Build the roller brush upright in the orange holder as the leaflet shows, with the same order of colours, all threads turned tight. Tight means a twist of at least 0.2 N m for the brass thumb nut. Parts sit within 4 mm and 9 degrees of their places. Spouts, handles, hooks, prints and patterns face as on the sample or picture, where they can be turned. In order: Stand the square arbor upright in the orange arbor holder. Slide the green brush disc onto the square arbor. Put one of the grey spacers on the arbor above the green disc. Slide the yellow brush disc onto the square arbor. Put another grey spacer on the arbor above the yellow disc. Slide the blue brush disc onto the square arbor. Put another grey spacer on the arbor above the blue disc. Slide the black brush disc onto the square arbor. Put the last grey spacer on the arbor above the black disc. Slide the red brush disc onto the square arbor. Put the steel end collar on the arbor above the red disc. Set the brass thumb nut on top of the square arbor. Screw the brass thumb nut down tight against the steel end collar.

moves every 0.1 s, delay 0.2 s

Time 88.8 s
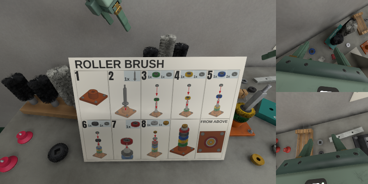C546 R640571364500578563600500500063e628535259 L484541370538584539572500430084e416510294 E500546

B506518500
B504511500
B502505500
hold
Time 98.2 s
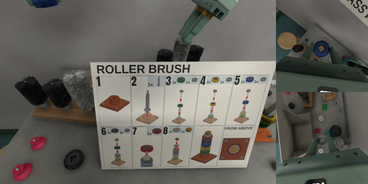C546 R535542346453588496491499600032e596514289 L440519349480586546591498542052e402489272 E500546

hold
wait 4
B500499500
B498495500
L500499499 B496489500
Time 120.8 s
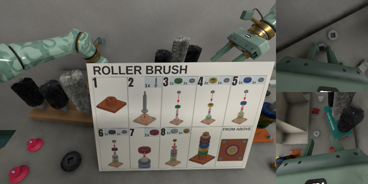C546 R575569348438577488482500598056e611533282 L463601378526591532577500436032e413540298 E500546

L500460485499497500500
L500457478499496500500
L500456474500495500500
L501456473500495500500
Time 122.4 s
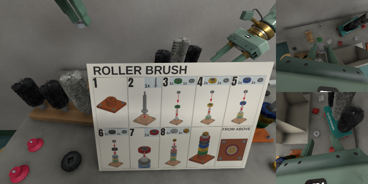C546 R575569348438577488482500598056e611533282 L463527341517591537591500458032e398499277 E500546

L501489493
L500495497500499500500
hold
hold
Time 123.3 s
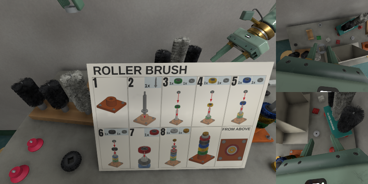C546 R575569348438577488482500598056e611533282 L463519336516591538592500461032e400493273 E500546

B490476500
B488471500
B487466500
B485461500
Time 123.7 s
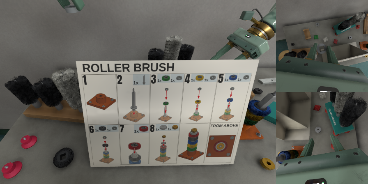C546 R575569348438577488482500598056e611533282 L463519336516591538592500461032e399493273 E500546

B484458500
B483455500
B481452500
B480449500
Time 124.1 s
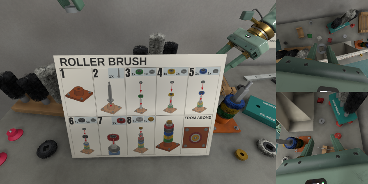C546 R575569348438577488482500598056e611533282 L463519336516591538592500461032e399493273 E500546

B480447500
B480447500
B479447500
B479446500
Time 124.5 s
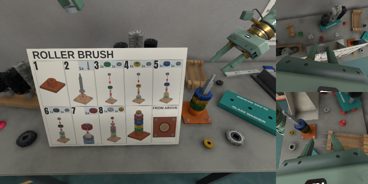C546 R575569348438577488482500598056e611533283 L463519336516591538592500461032e399493273 E500546

B479447500
B480448500
B481450500
B482453500
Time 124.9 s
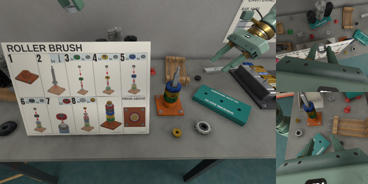C546 R575569348438577489482500598056e611533283 L463519336516591538592500461032e399493273 E500546

B483456500
B484460500
B486464500
B488468500
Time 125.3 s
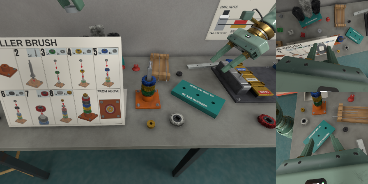C546 R575569348438577488482500598056e611533283 L463519336516591538592500461032e399493273 E500546

B490472500
B491477500
B493483500
B495489500
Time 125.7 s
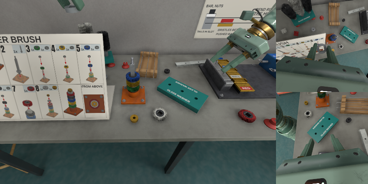C546 R575569348438577488482500598056e612533282 L463519336516591538592500461032e400493273 E500546

B498494500
hold
hold
hold
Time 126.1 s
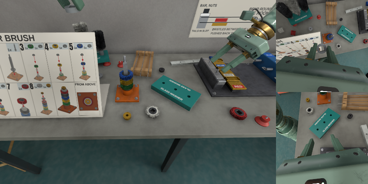C546 R575569348438577489482500598056e611533283 L463519336516591538592500461032e399493274 E500546

hold
hold
hold
L501501499
L507506499
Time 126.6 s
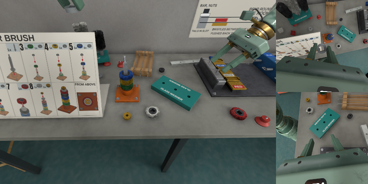C546 R575569348438577488482500598056e611533283 L463519336516591538592500461032e399493273 E500546

L514513500
L523523501
L529530502
L530535502
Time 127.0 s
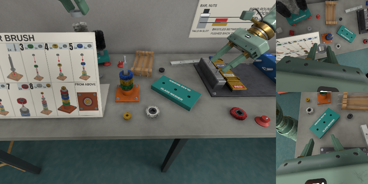C546 R575569348438577488482500598056e611533283 L466522336516591538592500461032e400494275 E500546

L527538501
L522539501
L518538500
L512530500
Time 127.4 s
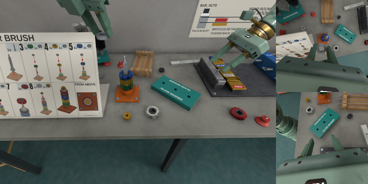C546 R575569348438577488482500598056e611533282 L478537337516591538592500461032e406499282 E500546

L507520500
L504510499
hold
L500500499
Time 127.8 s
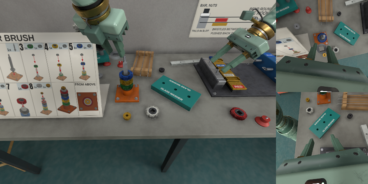C546 R575569348438577488482500598056e611533282 L484551337516591538592500461032e408505287 E500546

hold
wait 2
L504500510
L509501521
L511504525500500501500
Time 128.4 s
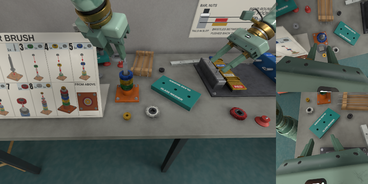C546 R575569348438577488482500598056e611533282 L484552337516591538592500461032e408505287 E500546

L510507523
L505511513
L501514504
L499515500
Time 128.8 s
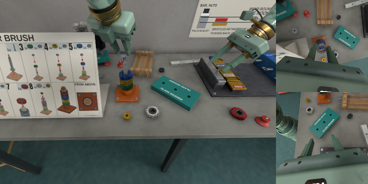C546 R575569348438577488482500598056e611533282 L489554347515592537592500461032e416507291 E500546

L500516499
L500519499
L500523500
L499525499
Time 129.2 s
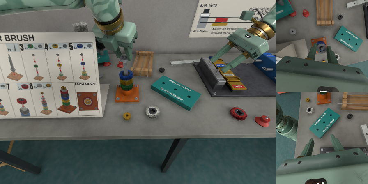C546 R575569348438577488482500598056e611533282 L489562348515591537592501461032e416512293 E500546

L499525499
L500519499
L500512500
hold
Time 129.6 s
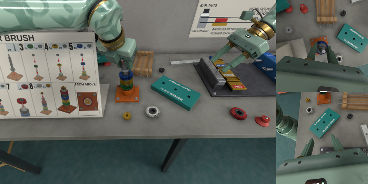C546 R575569348438577488482500598056e611533282 L489572348516591537592500461032e415516295 E500546

L500501499
hold
hold
L500500500
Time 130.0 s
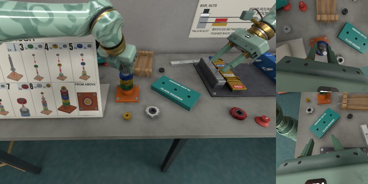C546 R575569348438577489482500598056e611533283 L489575348516591538592500461032e415518295 E500546

hold
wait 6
L500500500500500500523
hold
hold
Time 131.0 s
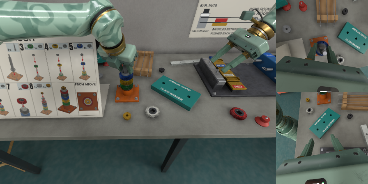C546 R575569348438577488482500598056e611533283 L489574348516591537592500461032e415518295 E500546

L500498499
L499496498
L498488494
L496477489
